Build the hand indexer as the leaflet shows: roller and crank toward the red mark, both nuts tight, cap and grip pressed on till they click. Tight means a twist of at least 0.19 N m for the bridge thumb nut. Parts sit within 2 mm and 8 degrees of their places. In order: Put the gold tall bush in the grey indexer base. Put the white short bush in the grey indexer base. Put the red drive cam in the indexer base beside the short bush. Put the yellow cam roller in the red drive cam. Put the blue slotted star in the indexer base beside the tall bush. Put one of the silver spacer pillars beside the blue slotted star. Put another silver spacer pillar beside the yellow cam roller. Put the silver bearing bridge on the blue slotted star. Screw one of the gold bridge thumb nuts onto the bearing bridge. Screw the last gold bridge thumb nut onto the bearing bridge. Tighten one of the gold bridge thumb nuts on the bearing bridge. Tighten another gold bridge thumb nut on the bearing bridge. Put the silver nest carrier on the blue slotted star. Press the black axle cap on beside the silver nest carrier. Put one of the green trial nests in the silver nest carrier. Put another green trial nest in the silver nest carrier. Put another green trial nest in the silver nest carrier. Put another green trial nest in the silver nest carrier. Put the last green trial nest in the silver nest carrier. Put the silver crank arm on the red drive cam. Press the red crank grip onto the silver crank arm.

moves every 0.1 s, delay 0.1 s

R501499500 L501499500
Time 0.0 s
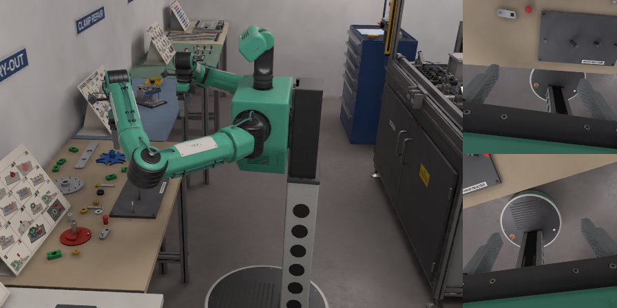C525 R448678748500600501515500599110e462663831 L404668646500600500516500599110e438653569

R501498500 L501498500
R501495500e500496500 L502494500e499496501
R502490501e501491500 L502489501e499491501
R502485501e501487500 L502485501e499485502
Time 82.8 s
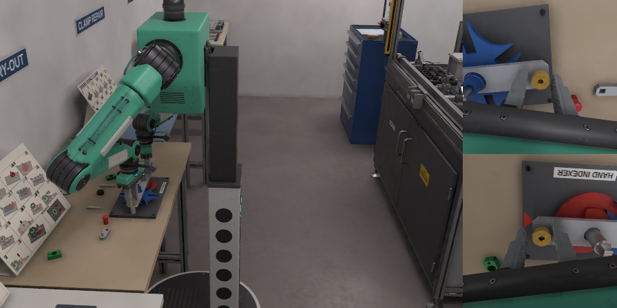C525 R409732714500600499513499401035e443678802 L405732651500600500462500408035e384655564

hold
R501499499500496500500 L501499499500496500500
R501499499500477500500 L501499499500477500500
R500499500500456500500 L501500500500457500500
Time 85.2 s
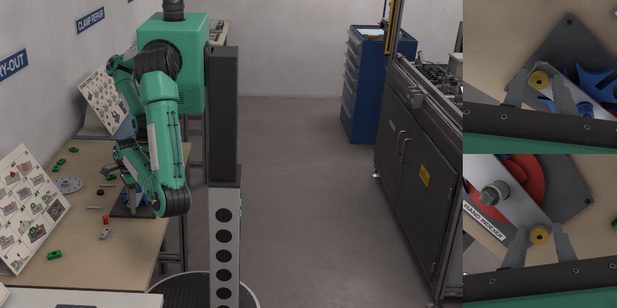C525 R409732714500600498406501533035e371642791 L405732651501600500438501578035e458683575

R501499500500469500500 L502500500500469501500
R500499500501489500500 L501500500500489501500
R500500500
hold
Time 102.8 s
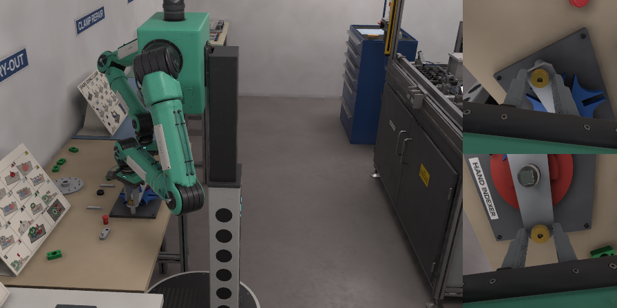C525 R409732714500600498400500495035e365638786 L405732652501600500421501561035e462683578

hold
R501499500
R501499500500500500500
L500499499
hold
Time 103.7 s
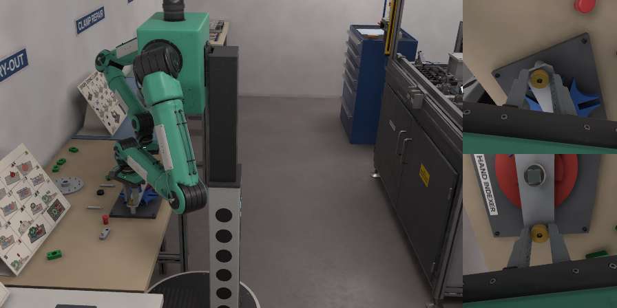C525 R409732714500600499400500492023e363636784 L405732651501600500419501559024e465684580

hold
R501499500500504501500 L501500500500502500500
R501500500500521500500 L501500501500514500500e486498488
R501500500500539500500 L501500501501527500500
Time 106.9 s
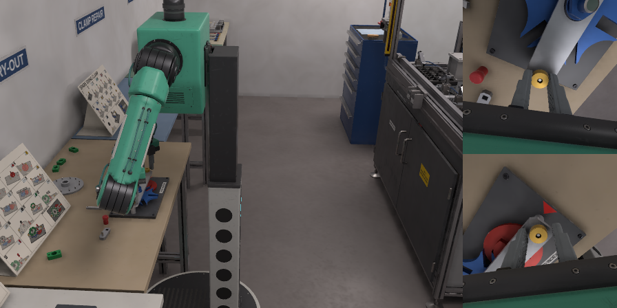C525 R409732714500600499561501579035e407664807 L405732651501600500598499521022e417671559

R500499500500454500500
R500499500500454499500
R501499500500453499500
R501499500500456500500
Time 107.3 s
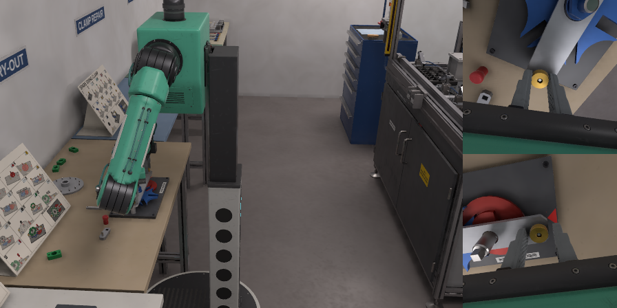C525 R409732714500600499485501599035e391656803 L405732651501600500598499521022e417671559

R501499500500473500500
hold
hold
hold
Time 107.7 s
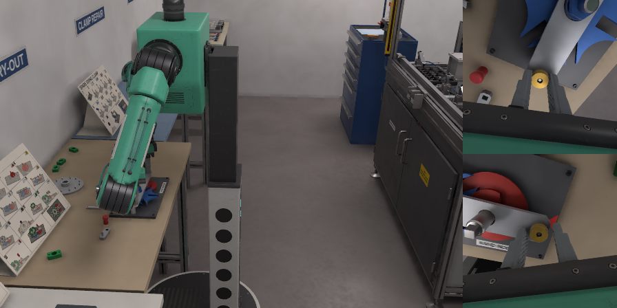C525 R409732714500600499462500592035e387653801 L405732651501600500598499521022e417671559

R500500499500500500500
R500500499499500500465
hold
R501499500500500500500
hold
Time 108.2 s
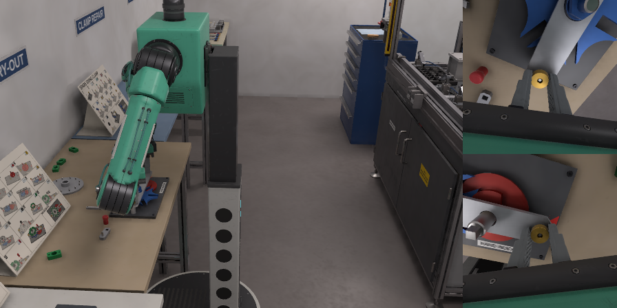C525 R409732714500600499462501592024e387653801 L405732651501600500598499521022e417671559

R501499500500503500500 L500499502501502501500
R501499501500521500500 L500499502501514501500
R501499501500540500500 L500499502501526500500
R501499501500548500500 L500499502501532500500
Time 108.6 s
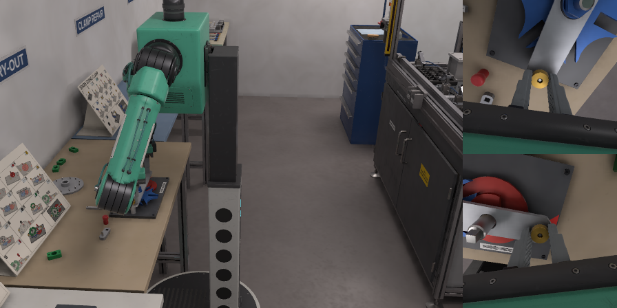C525 R409732714500600499475501597024e389655802 L405732651501600500599499512022e415670559

R501499501500550500500 L500499502501534500500
R501500501500549500500 L500499502501533500500
R501500501500550500500 L500499502501533500500
R502500501500550500500 L500499502501533500500e477490502
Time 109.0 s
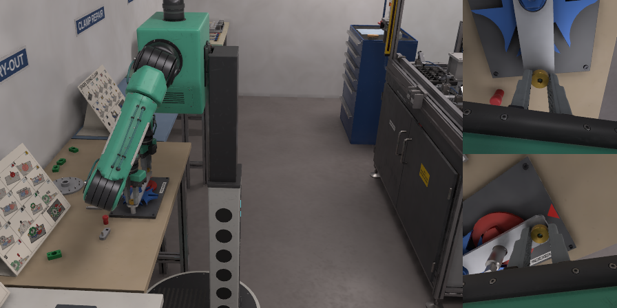C525 R409732714500600499555501584024e406664806 L405732651501600500591499458022e405666559

R502500501500550500500 L500499503501533500500
R502500502500551500500 L500499503501534500500
R502500502501550500500 L500499503501534500500
R502500501501549500500 L500499503501534500500
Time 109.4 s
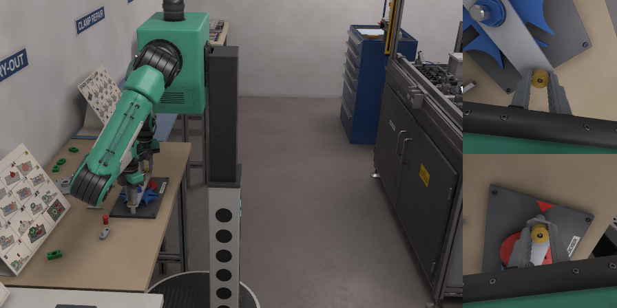C525 R409732714500600499595501532023e416668807 L405732651501600500564499423022e398663560

R502500501500550500500 L500498503501534500500
R502500501500550500500 L500498503501534500500
R502500501500551500500 L500498503501534500500
R501500500500551500500 L500498503501534500500
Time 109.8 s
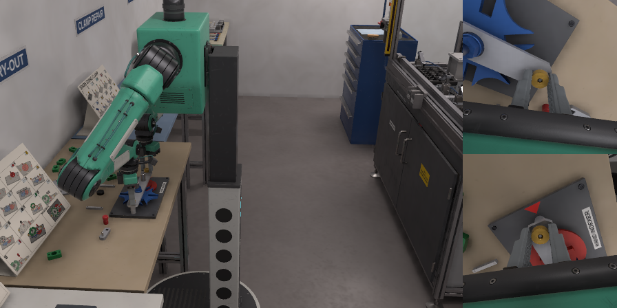C525 R409732714500600499592500460024e429674806 L405732651501600500518500402022e390659561

R501500500501551500500 L500498503501535500500
R501500501501551500500e526509490 L500498504501535500500
R500500501500547500500e513504495 L500498504501532500500
R500500501500530500500 L500498504501521500500
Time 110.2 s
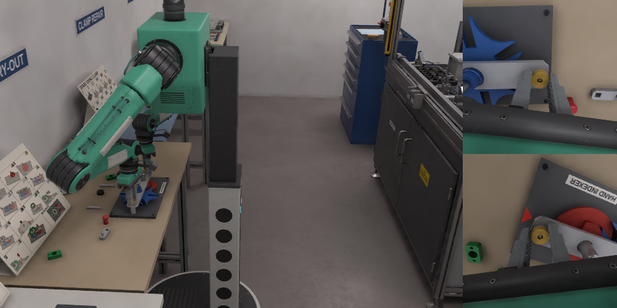C525 R409732713500600499530499405024e443678801 L405732651501600500464500407023e380653565

Re500500500 L501498503501509500500
L501498503
hold
R500500502501499501511 L501498503500501500511
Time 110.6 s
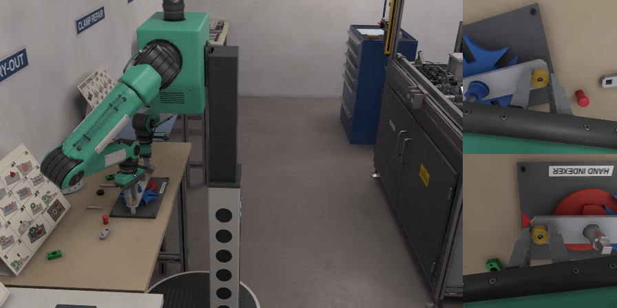C525 R409732713501600499513499401023e443678801 L405732651501600500453500412023e379652565

hold
R501500501500499500500
hold
R501497500 L501498500
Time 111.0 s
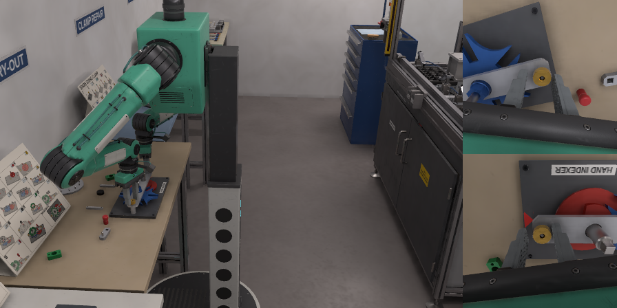C525 R409732714500600499513499401034e443678801 L405732652501600500452500412034e379652566

R501487499e492498503 L501489499
R499476499e478495506 L500479499
R491474499e465492506 L495477497
R481479498500499500514e461493502 L489479493500498500500
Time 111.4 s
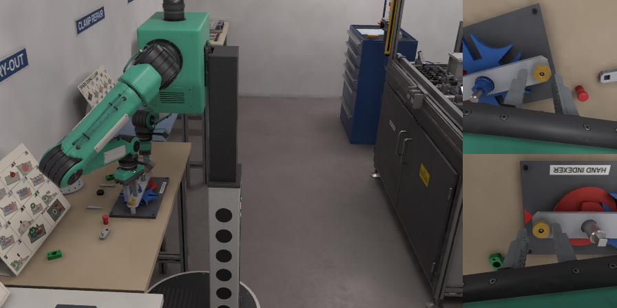C525 R409727714500600499513499401034e439677803 L405727651501600500452500412034e378651565

R468488496e456492498 L479486486500496500500
R457495493500498500500e457493494 L471493479500495500500
R450500493500497500500 L466499475500494500500
R449503493 L463503475500493501500
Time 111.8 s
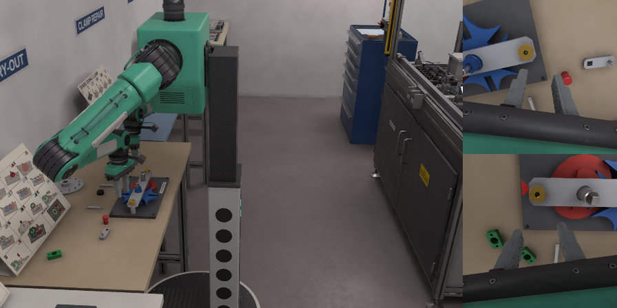C525 R393721712500600499516500401048e417674801 L394721644501600500457501409034e379639555

R450505493500498500500 L463505475500493501500
R449506493500497500500 L466505477500494500500
R449506494 L473504482500495500500
R449506494499498501500 L480503487500496500500
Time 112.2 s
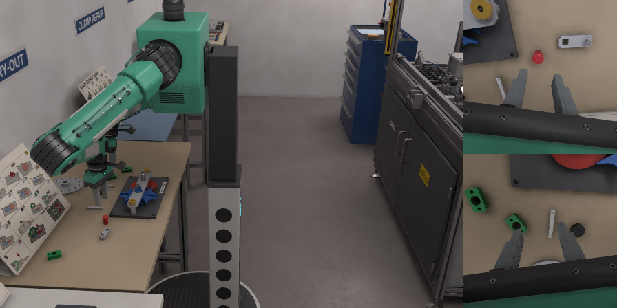C525 R372724709500600500520500402048e408673795 L380723635501600500466501406034e382633549

R450506493499497501500 L490501493
R450506493
R450507494500498501500 L501499500
R450509494500498501500
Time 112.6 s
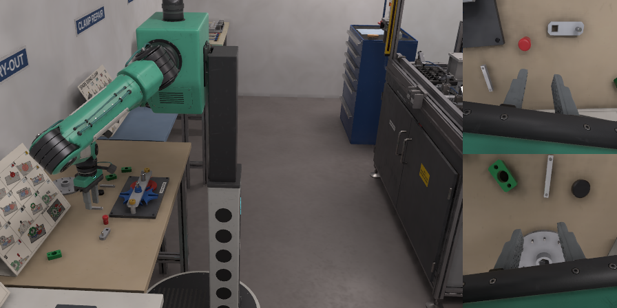C525 R350727706500600500523500403048e396671787 L374724631501600501469501405034e383631547

R454512495500498501500
R460514495499498501500
R474517497
R487518499500499501500
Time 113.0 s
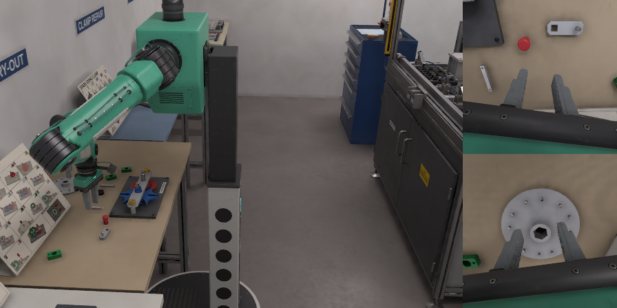C525 R327733703500600499526499403048e385668776 L374724631501600500469501405034e383631547

R496512501
hold
hold
hold
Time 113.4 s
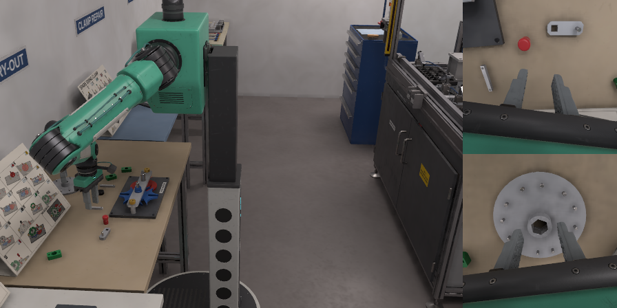C525 R325737702499600500527500404048e385669774 L374724631501600500469501405034e383631547

L501499501
hold
R502504500
R502512500
R502515500
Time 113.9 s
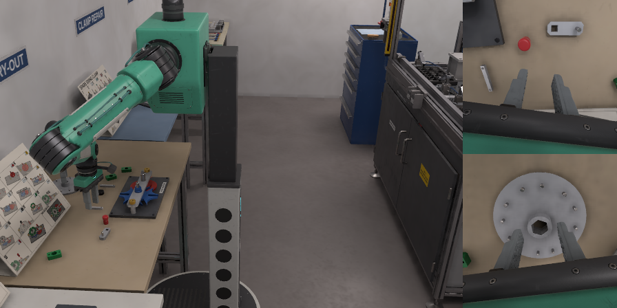C525 R325738702499600500527500404048e385669774 L374724631501600500469501405034e383631547

R501511501
R501507501
hold
hold
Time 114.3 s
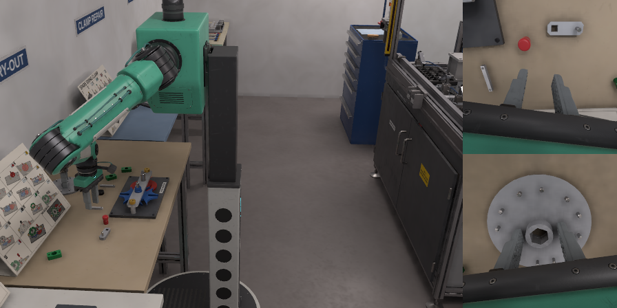C525 R325744702499600500527500404048e386670772 L374724631501600500469501405034e383631547

R501499500500500500460
R501499501500500500460
R501499501500500500460
R501499501500500500490
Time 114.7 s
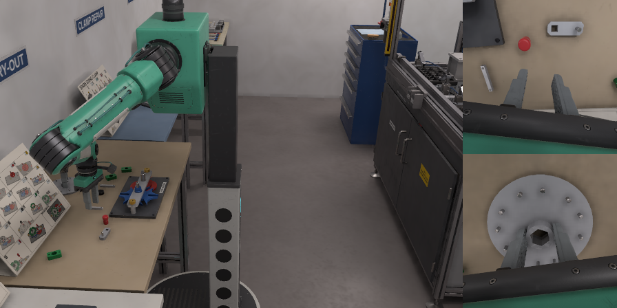C525 R325744702499600500527500404035e386670772 L374724631501600500469501405034e383631547

R501499501500500500490
R501499500500500500490
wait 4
R503485500
R508472498500498500500
R518468494499495500500
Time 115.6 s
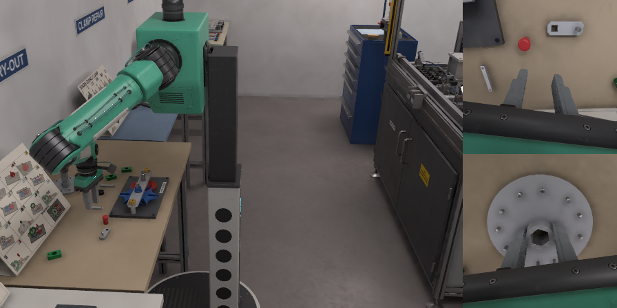C525 R326742702500600500527500404035e385670773 L374724631501600500469501405034e383631547

R530471490499493500500
R541477486500490500500
R546482485500488500500
R548484483500488500500e510507502
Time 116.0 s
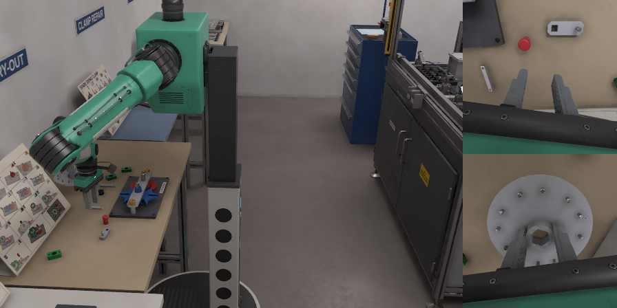C525 R337730698499600499537500407035e387669778 L374724631501600500469501405034e383631547

R549486483500488499500
R550487482500488499500
R549487483500488500500
R550486483500487500500
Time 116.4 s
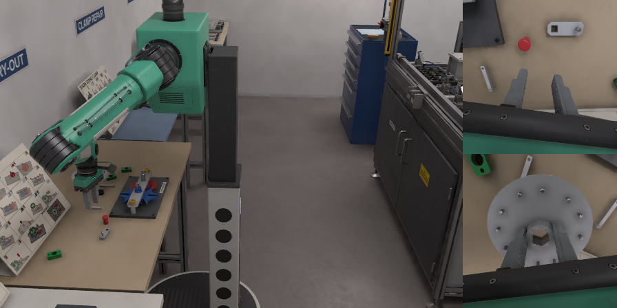C525 R361724689499600499555500417035e392673778 L374724631501600500469501405034e383631547

R549486483500488500500e497501492
R549487482500488500500e488495490
R549487482500487500500e481490487
R548487483500488499500e478489483
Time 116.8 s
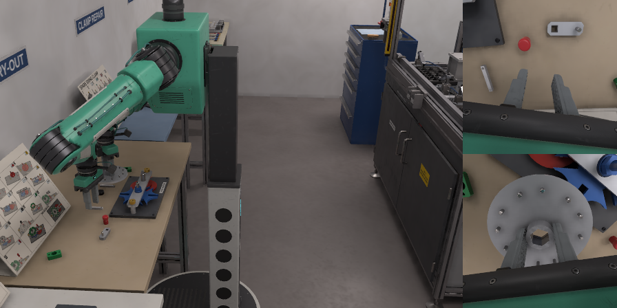C525 R382718682499600500570501429035e388672774 L374724631501600500469501405034e383631547

R548489483500488499500e480492478
R543494485500489500500e487496477
R538499487500491500500e487495477
R525506492500494499500e492497485
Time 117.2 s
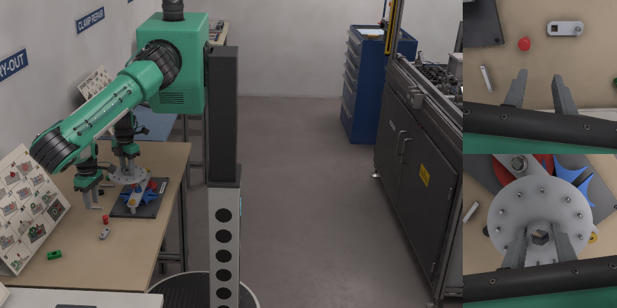C525 R402715675499600500581501442035e381669764 L374724631501600500469501405034e383631547

R514512496500497499500e499501493
R505509499500499500500
R502502501
hold
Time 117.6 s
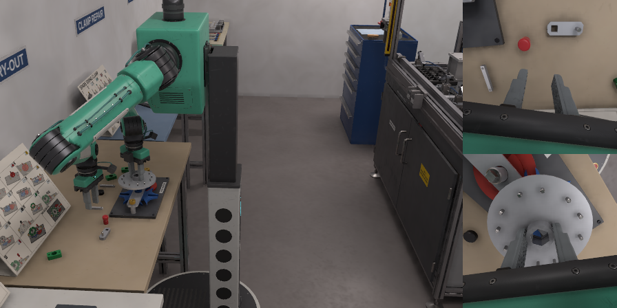C525 R407719673499600500584500445035e381670762 L374724631501600500469501405034e383631547

hold
R501502501 L491502513
R501506501500500499500 L481505527499499499508
R500508502 L479506538
